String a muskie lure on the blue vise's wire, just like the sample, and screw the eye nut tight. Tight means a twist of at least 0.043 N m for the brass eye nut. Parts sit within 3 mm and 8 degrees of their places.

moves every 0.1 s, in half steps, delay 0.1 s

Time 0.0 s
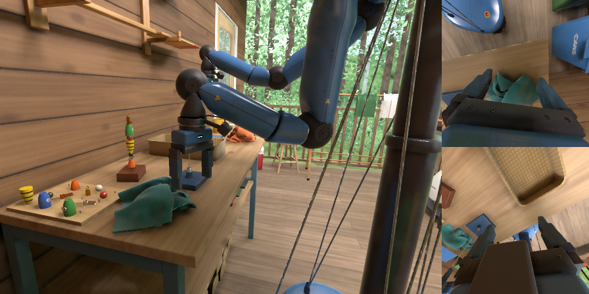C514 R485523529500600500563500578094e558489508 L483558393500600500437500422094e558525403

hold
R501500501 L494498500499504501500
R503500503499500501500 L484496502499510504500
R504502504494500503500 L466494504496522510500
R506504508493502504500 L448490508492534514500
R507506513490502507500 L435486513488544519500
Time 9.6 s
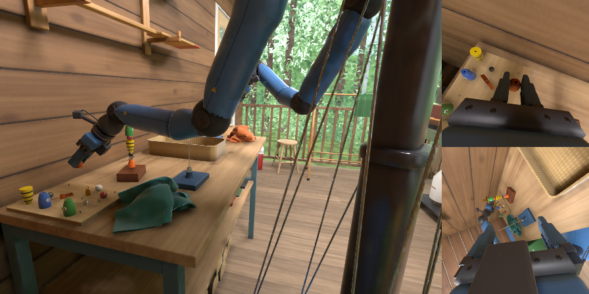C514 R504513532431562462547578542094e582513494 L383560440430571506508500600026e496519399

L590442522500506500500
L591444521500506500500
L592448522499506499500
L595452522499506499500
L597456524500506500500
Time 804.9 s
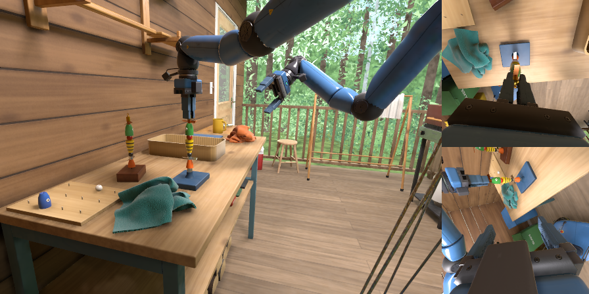C514 R539513484435562456543578546094e621513453 L472527466500600500554500584013e522469403

hold
hold
hold
hold
hold
hold
hold
L500500500500502500500
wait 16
L500500500500498500500
hold
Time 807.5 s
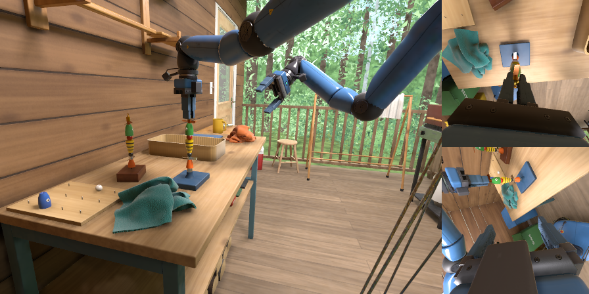C514 R539513484435562456543578546094e621513453 L472527466500600500554500584013e522469403

hold
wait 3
L500500500500502500500
hold
hold
hold
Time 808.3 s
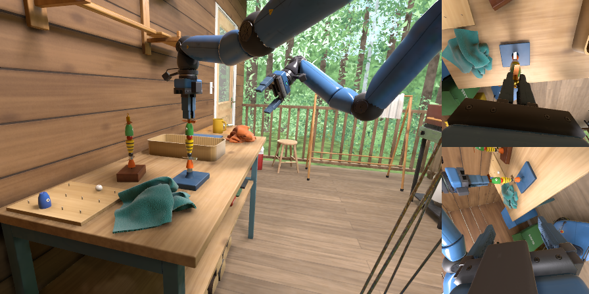C514 R539513484435562456543578546094e621513453 L472527466500600500554500584013e522469403

hold
hold
hold
hold
hold
L500500500500498500500
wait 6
L500500500500502500500
hold
hold
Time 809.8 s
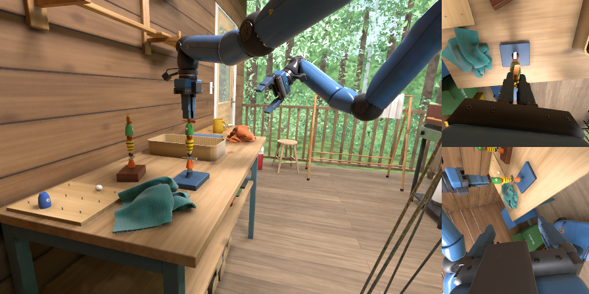C514 R539513484435562456543578546094e621513453 L472527466500600500554500584013e522469403

hold
hold
hold
hold
hold
L500500500500498500500
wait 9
L500500500500502500500
hold
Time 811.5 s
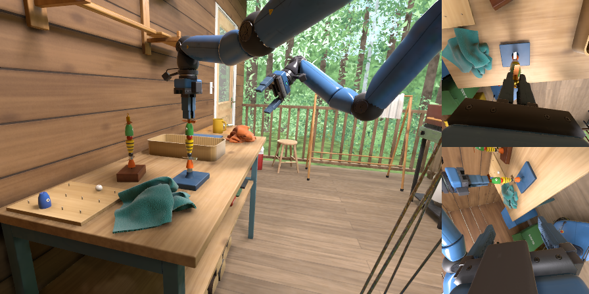C514 R539513484435562456543578546094e621513453 L472527466500600500554500584013e522469403

hold
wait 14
L500500500500498500500
hold
hold
hold
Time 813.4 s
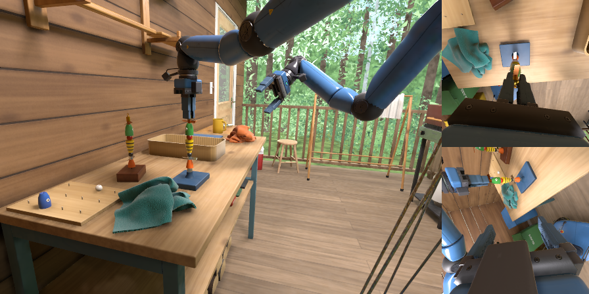C514 R539513484435562456543578546094e621513453 L472527466500600500554500584013e522469403

hold
hold
hold
hold
L500500500500502500500
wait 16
L500500500500498500500
hold
hold
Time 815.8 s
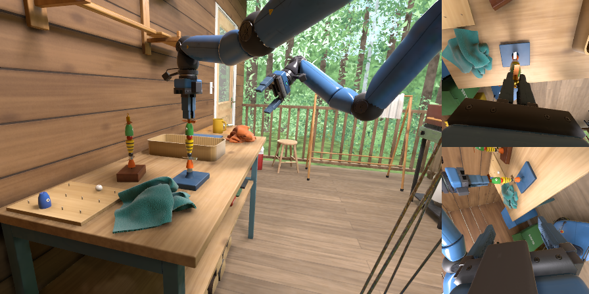C514 R539513484435562456543578546094e621513453 L472527466500600500554500584013e522469403

hold
hold
hold
hold
hold
L500500500500502500500
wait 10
L500500500500498500500
hold
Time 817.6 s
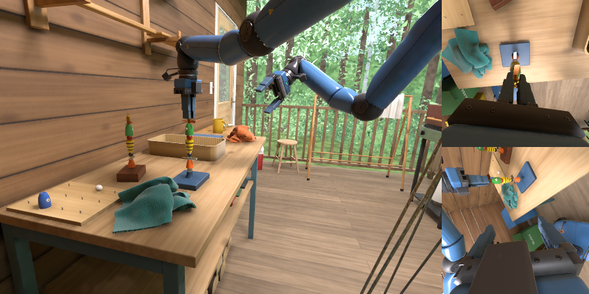C514 R539513484435562456543578546094e621513453 L472527466500600500554500584013e522469403

hold
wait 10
L500500500500502500500
hold
hold
hold
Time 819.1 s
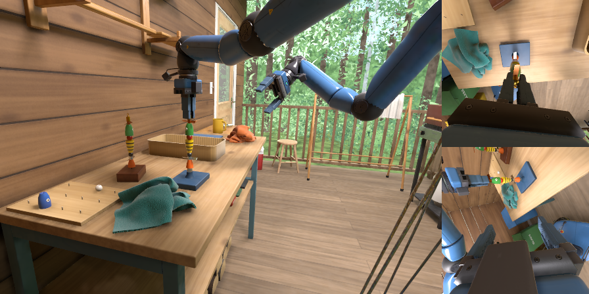C514 R539513484435562456543578546094e621513453 L472527466500600500554500584013e522469403

hold
L500500500500498500500
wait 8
L500500500500502500500
hold
hold
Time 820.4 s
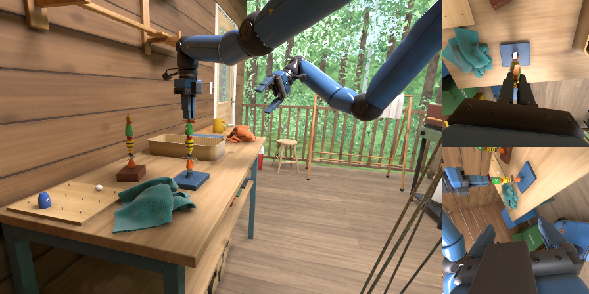C514 R539513484435562456543578546094e621513453 L472527466500600500554500584013e522469403

hold
hold
hold
hold
hold
hold
L500500500500498500500
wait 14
L500500500500502500500
hold
